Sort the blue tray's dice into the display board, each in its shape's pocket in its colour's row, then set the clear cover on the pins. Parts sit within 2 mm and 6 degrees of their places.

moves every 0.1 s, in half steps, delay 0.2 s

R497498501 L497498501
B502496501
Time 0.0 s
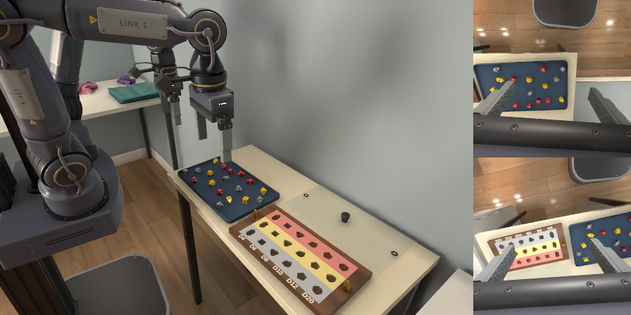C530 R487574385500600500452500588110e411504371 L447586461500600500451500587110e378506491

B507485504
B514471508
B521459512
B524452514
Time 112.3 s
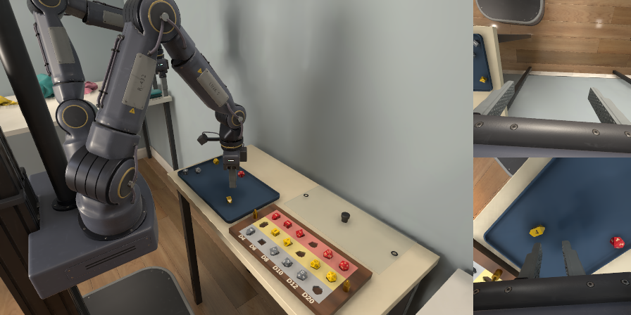C530 R493634441500600500501500600030e456512413 L422586531500600500446500584110e361504488

R427500581502492501500
R425502580500490500500e448516543
R428504577500490500500e450520543
R440510565502492501500e464520536
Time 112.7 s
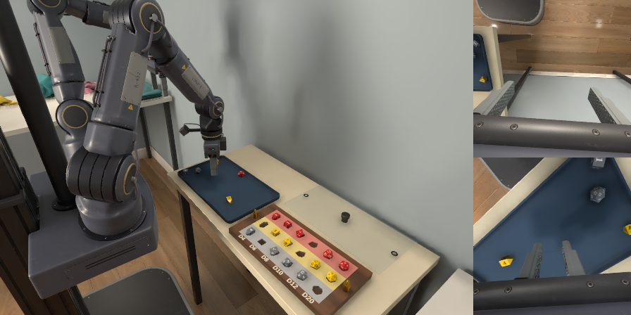C530 R479634456500600500496500600030e445514422 L421586531500600500446500584110e361504488

R453514551502494501500
R471514531502496501500
R483514514502496501500
R494508504
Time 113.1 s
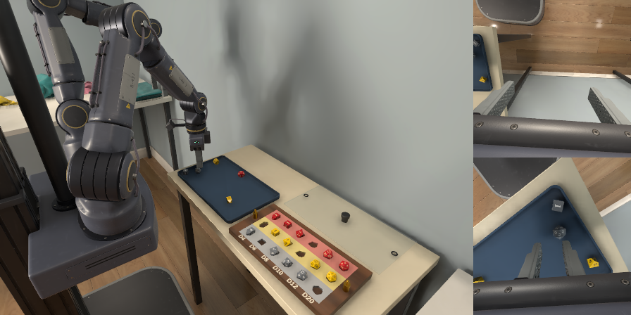C530 R463636474500600500489501599030e436518430 L421586531500600500446500584110e361504488

hold
R499498497500500500500
hold
R501502498
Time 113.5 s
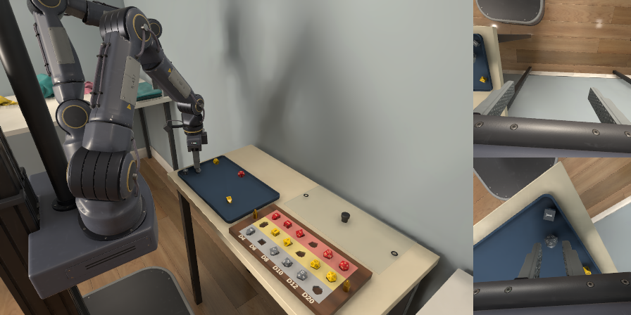C530 R461638476500600500487500599030e435520432 L422586531500600500446500584110e361504488

R502518496
R501532494
R501530494
R501520498
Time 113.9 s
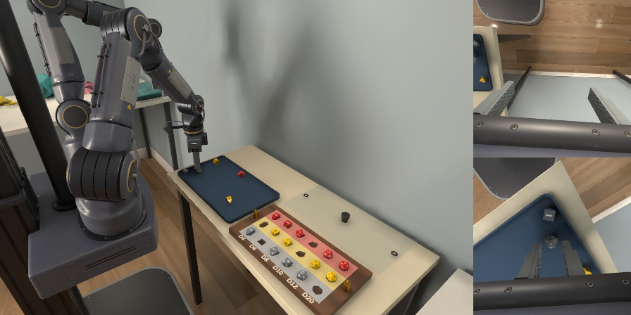C530 R461640476500600500487500599030e436520433 L421586531500600500446500584110e361504488

hold
hold
R499498497500500500470
hold
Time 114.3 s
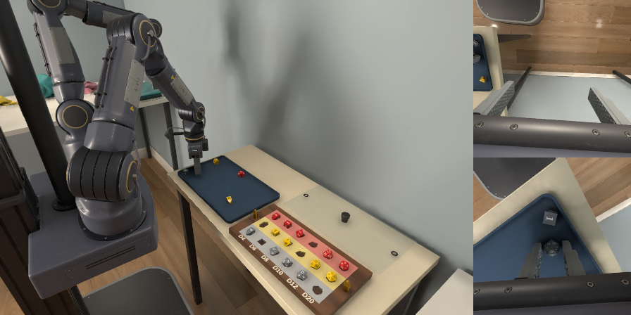C530 R461645475500600500487500599030e437523436 L421586531500600500446500584110e361504488

hold
hold
hold
hold
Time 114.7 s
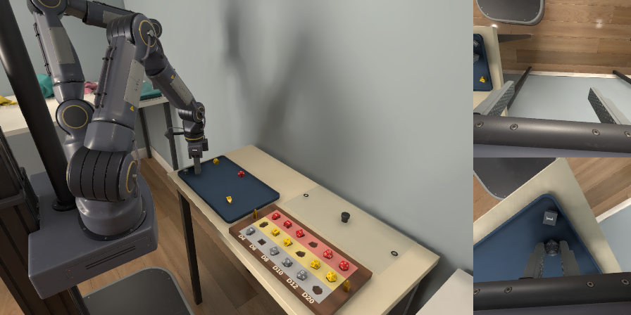C530 R461645475500600500487500599022e437523436 L421586531500600500446500584110e361504488

R499496497
R499486497
R502472496
R503458493500504500500
R507450485500508500500
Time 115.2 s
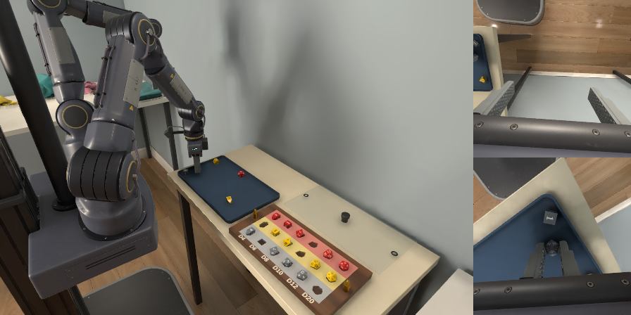C530 R461644475500600500487500599021e437522435 L421586531500600500446500584110e361504488

R519450467500514500500
R533458447500520500500
R544472426500524500500
R555484411500524500500
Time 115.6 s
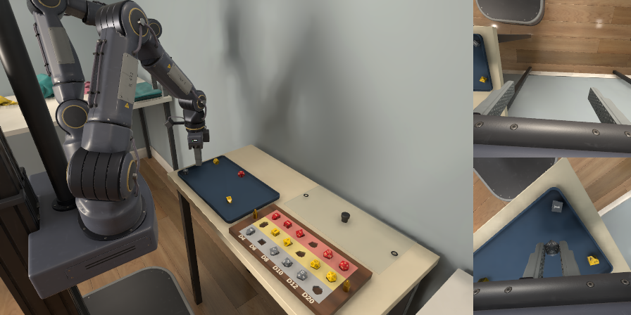C530 R464634472500600500493500600021e436516428 L421586531500600500446500584110e361504488

R558494405500522500500
R559498406500522500500
R557500407498522499500
R558500405498522499500
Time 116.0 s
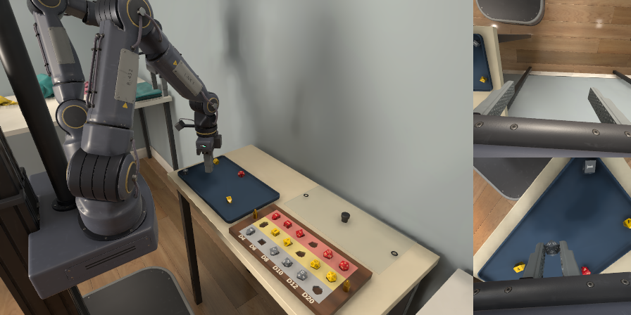C530 R476630452500600500513500599021e442511417 L422586531500600500446500584110e361504488

R557498407500522500500
R558498405500524500500
R557498407498524499500
R557500407498522499500
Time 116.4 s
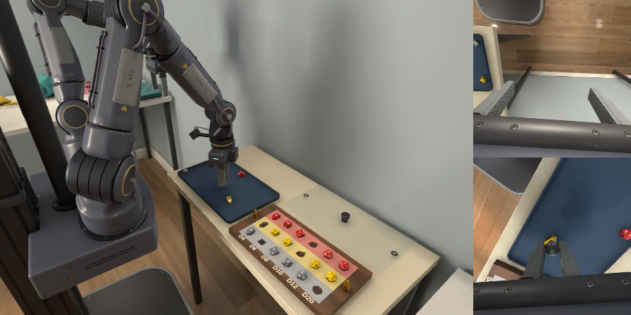C530 R490630432500600500530500596021e450508408 L422586531500600500446500584110e361504488

R557500407500522500500
R557498407501522498500e533504471
R557498407499522497500e532506473
R557498407498524499500e537510471
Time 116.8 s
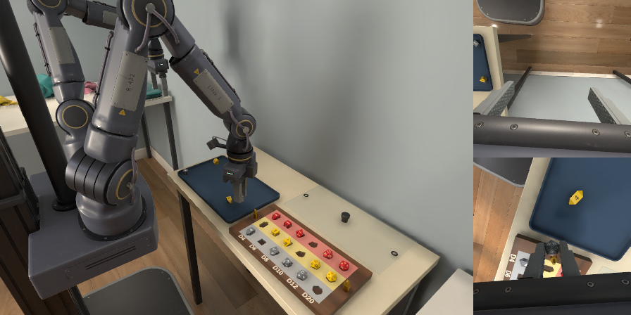C530 R502630412499600500546500589021e458508399 L422586531500600500446500584110e361504488

R559498408500524500500e537512471
R556500409500522500500
R557500407500522500500
R558498405498522499500
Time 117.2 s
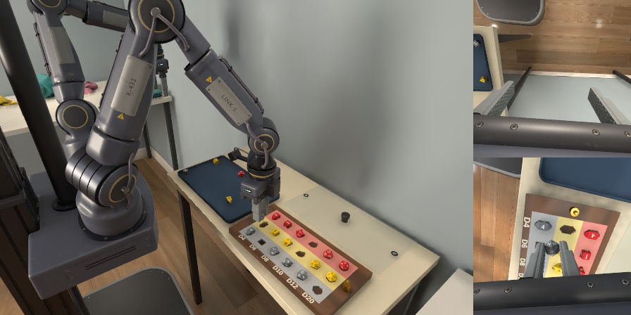C530 R515630392500600500560500580021e465509393 L422586531500600500446500584110e361504488

R556498409498522499500
R556500409501522498500
R558502405501522498500
R555502411500522500500
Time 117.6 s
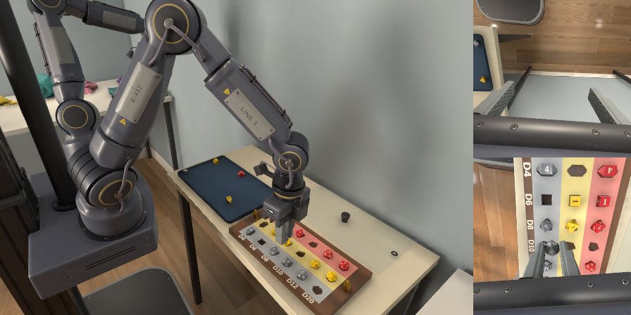C530 R528630372499600500573501568021e475514387 L422586531500600500446500584110e361504488

R547504425498522499500
R535508441499518497500
R523508462501514498500
R511506481500510500500
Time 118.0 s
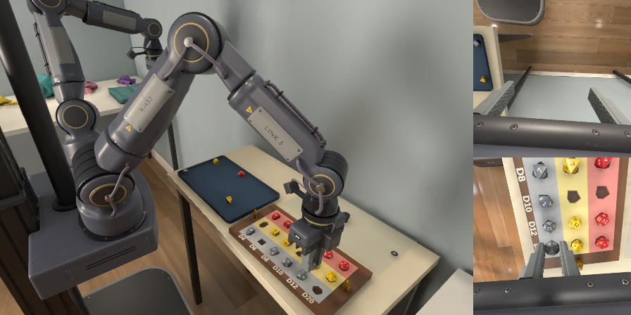C530 R538631356499600500582500557021e485521381 L422586531500600500446500584110e361504488

R503504493
R499500497
hold
R498498499
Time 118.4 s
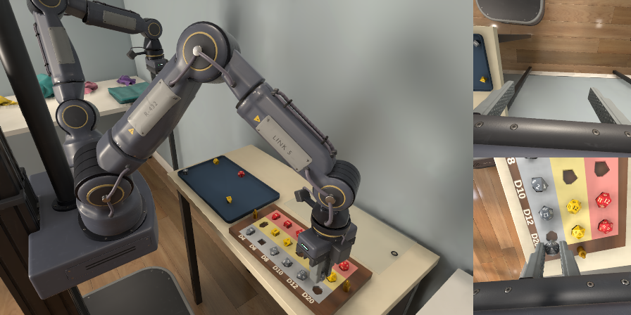C530 R542633350500600500586500550021e488525379 L422586531500600500446500584110e361504488

R498500499
R498510499
R498522499
R498530499
R498530499
